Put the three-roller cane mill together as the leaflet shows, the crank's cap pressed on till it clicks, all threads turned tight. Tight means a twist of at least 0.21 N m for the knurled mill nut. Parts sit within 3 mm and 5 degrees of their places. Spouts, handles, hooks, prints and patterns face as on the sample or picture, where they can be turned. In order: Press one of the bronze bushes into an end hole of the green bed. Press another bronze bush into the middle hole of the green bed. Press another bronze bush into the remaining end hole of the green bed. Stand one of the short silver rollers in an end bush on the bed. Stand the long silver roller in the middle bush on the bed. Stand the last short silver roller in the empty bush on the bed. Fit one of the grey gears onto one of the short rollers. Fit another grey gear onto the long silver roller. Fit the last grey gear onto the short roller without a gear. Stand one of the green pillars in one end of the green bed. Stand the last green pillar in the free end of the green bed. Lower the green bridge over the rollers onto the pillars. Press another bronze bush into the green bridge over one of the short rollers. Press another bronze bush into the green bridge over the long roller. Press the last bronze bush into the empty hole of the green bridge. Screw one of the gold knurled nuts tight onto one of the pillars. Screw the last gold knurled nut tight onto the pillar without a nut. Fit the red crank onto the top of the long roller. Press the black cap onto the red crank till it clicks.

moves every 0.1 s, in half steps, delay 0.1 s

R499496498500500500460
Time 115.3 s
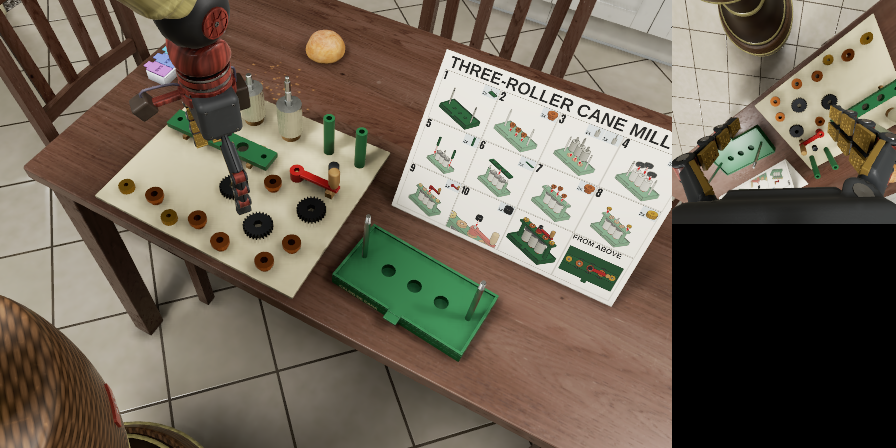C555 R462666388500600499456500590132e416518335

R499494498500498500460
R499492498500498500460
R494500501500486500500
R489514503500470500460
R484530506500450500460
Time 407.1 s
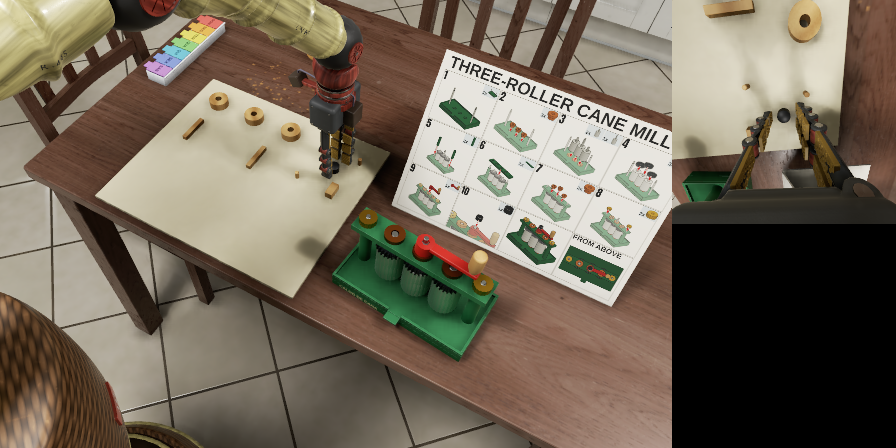C555 R501717440500600500554500584038e449578377

hold
hold
hold
hold
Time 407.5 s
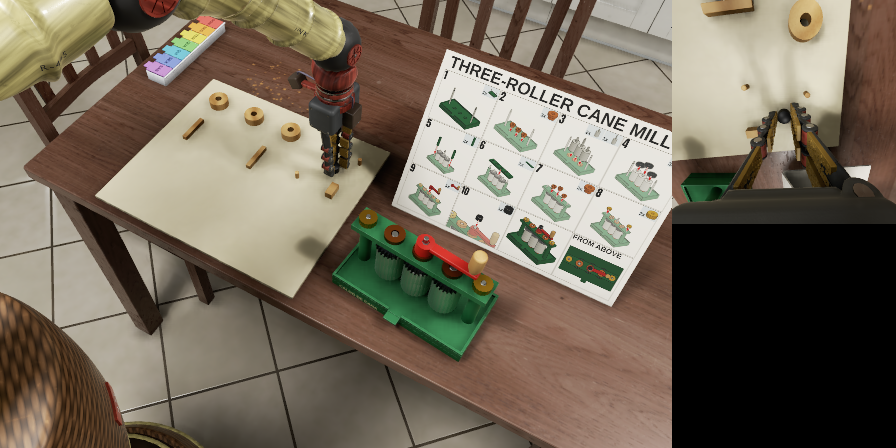C555 R501717440500600500554500584021e449579377

hold
R499492498
R499482496
R503462486
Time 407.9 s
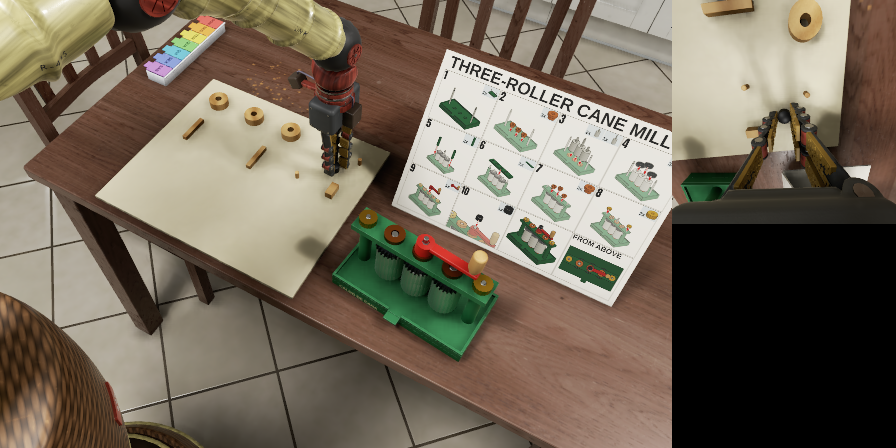C555 R501716440500600500554500584020e449578377

R511444474
R522430452
R533424434500502502500
R538426421
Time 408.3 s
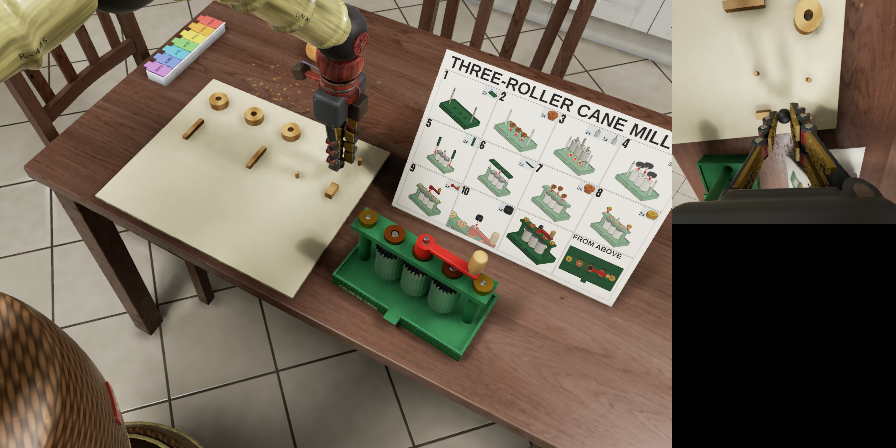C555 R504706433501600500554499584020e449570373

R541430417
R542434414
R542434414
R542436412
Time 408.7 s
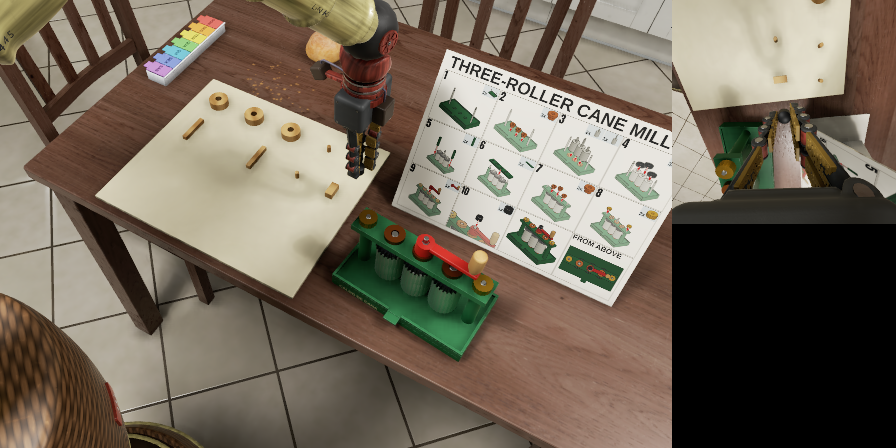C555 R513692417500600501554499584020e451558362

R542438412
R543440410
R543442408
R545444408498502500500
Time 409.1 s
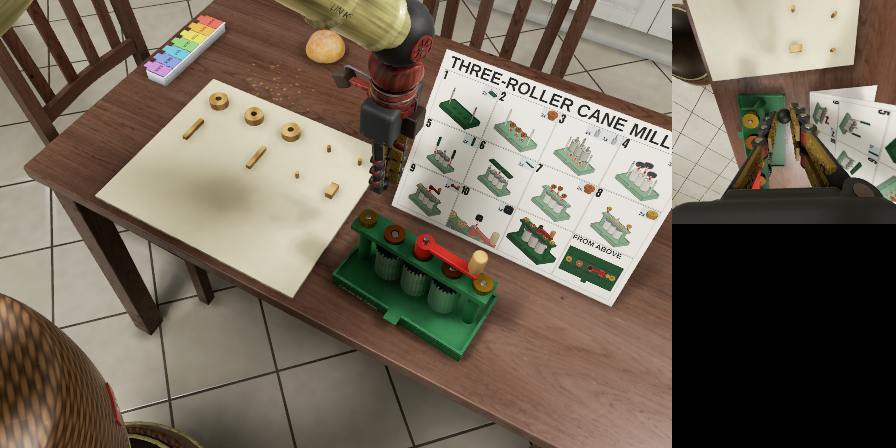C555 R521680400500600501554500584020e453549350

R545448410
R541458415
R537468425
R529482439
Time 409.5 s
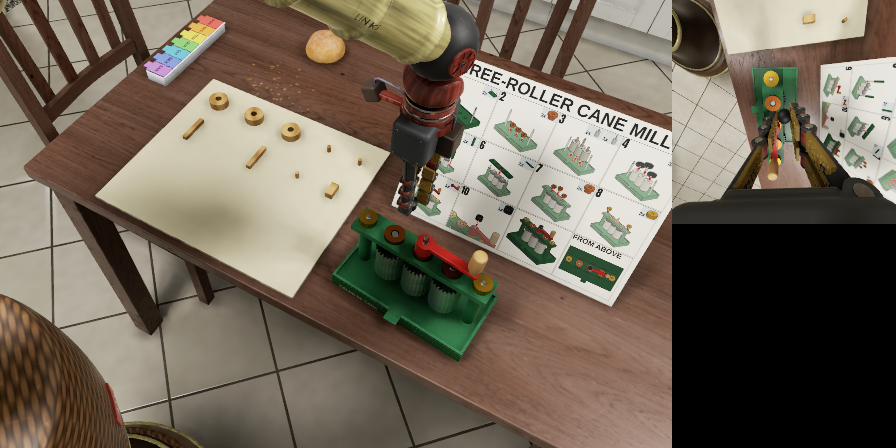C555 R530671382500600500555500584020e454543340

R522492454498500500500
R514502468
R508508477
R504512484
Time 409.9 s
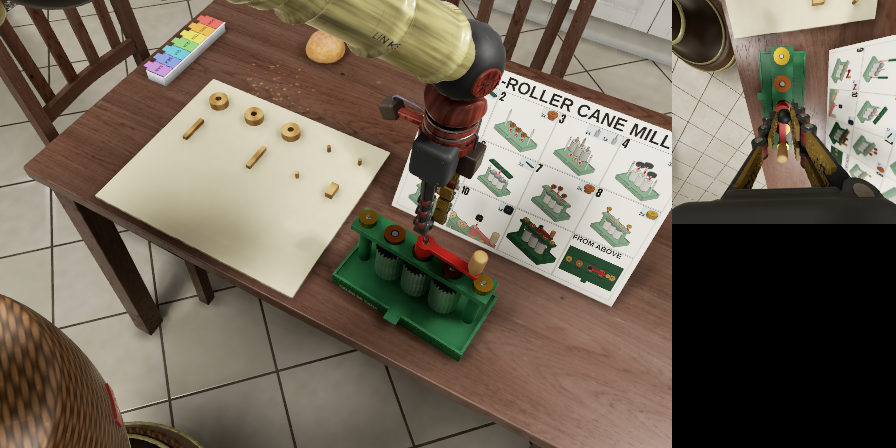C555 R534671374500600500555501584020e456542335

R502514490
R499510496
R499504498
hold
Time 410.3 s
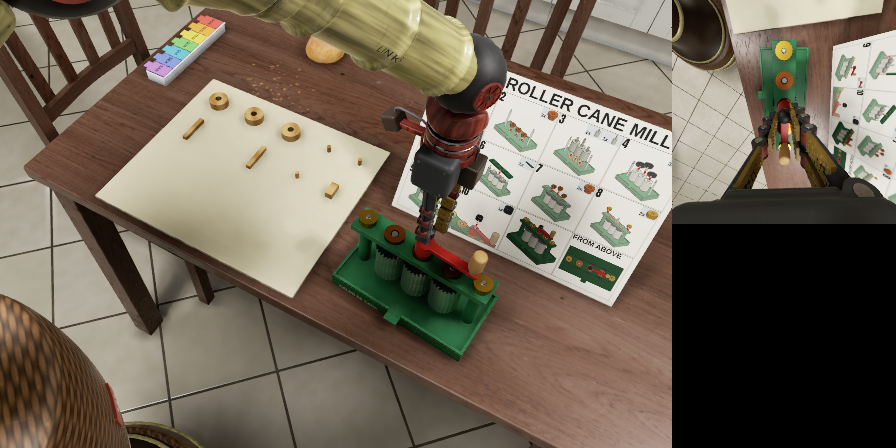C555 R535674373500600499555501584020e457544335

hold
hold
R499498498
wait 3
R499498498
R500500498
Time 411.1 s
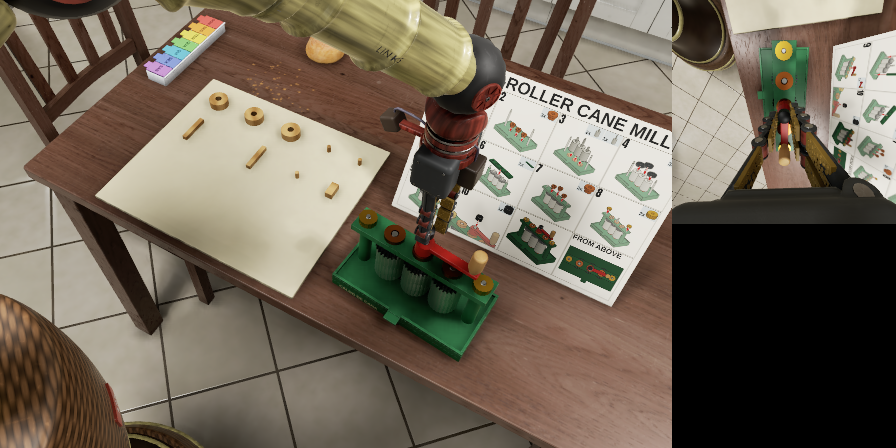C555 R535674373500600499555501584020e457544335

R500506498
R500510498
R499510496
R499506496
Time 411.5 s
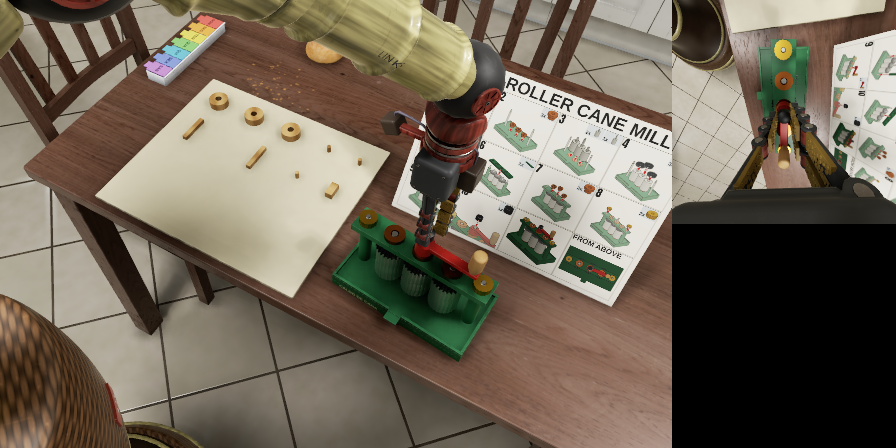C555 R535676373500600499555501584020e458545335

R499502498
R499500498
hold
hold
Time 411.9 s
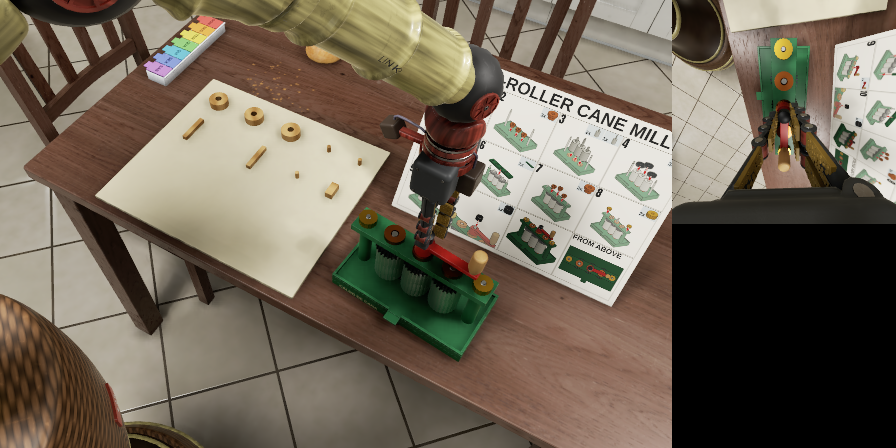C555 R535677373500600499555501584020e458545335

R499502498
R499504498
R499506498
R499502498
R499500498
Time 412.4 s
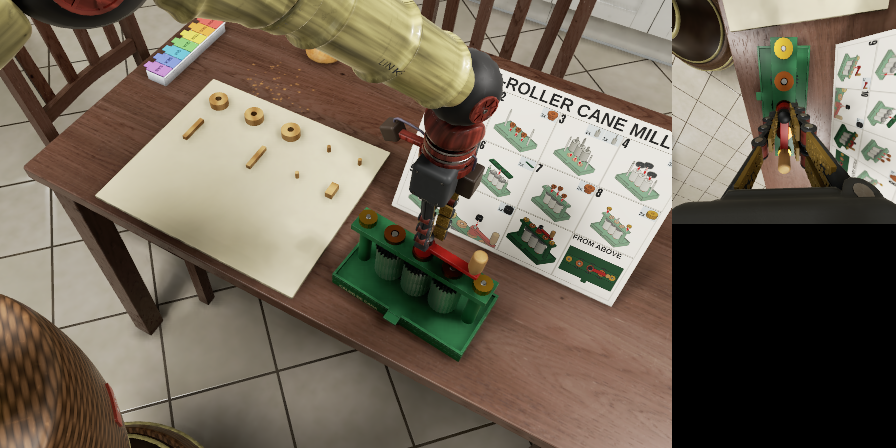C555 R535678373500600499555501584020e459546335

R499500498
hold
hold
R499498498500500500512
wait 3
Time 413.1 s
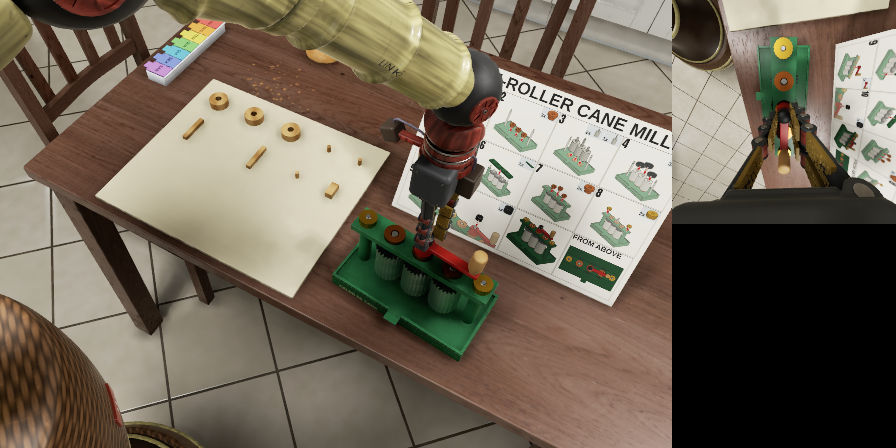C555 R535679373500600499555501584020e459546336

hold
hold
hold
hold
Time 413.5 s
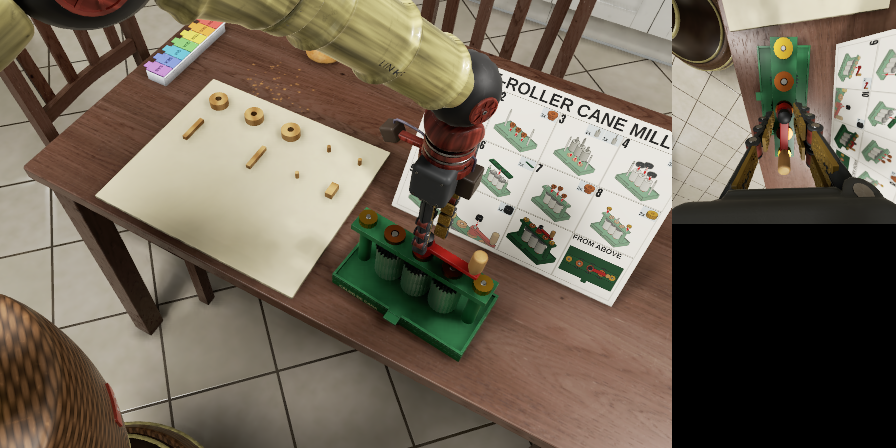C555 R535679373500600499555501584032e459546336

R499492498
R499488498
R499482498
R499478498500502500468
R499480498
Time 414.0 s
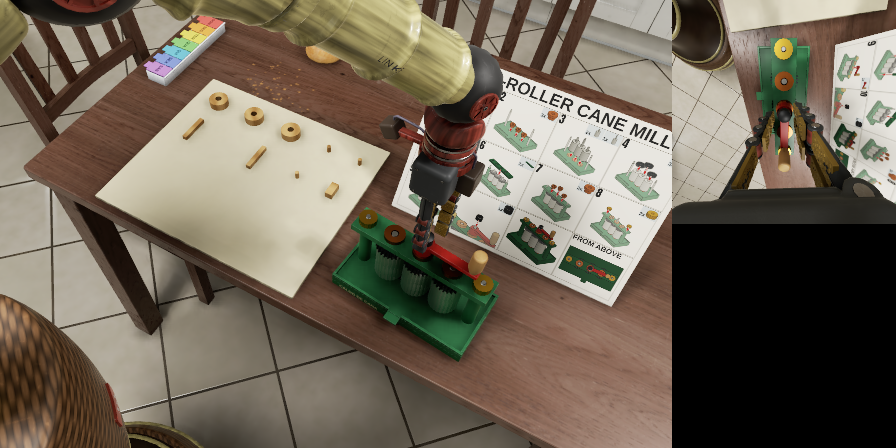C555 R535677373500600499555501584032e458545335

R499486498
R499494498
hold
hold
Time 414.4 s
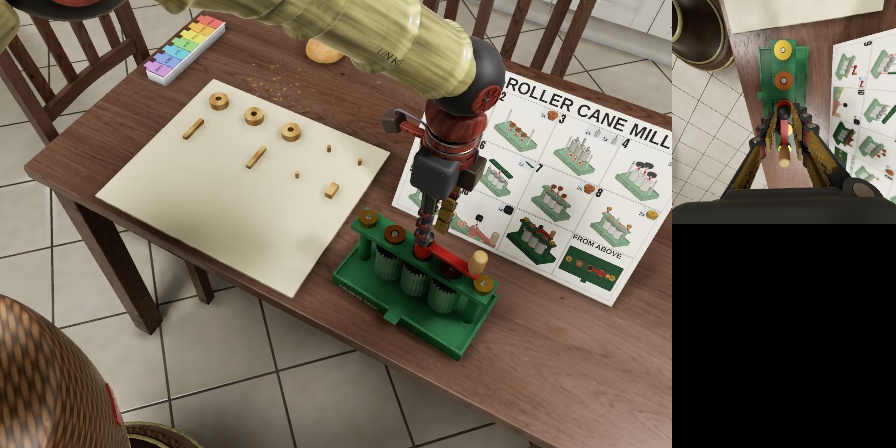C555 R535675373500600499556501583021e458544335

hold
hold
hold
R499498498
